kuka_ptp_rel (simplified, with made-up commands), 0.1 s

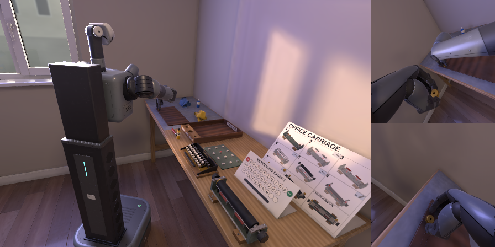R joints 62 29 -62 58 65 -45 7, 750 -83 36, 0 0 -100, 84 54 -1, 27, tips 16 25 123, 25 69 125, 6 69 124, -13 40 67. L joints 83 44 -75 130 54 -98 107, 469 -35 227, 0 0 -100, -100 -9 0, 14, tips 17 -31 124, 25 -64 124, 6 -59 124, -14 -43 57. Torso joints 638. Base. Camera -839 -611 630, 90 15 -41, 19 -98 5

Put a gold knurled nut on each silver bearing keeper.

R: PTP_REL {A1 -0.04, A2 -0.34, A3 -0.05, A4 -0.63, A5 0.12, A6 0.28, A7 -0.35}
R: GRIP(27.6)
L: GRIP(0.0)
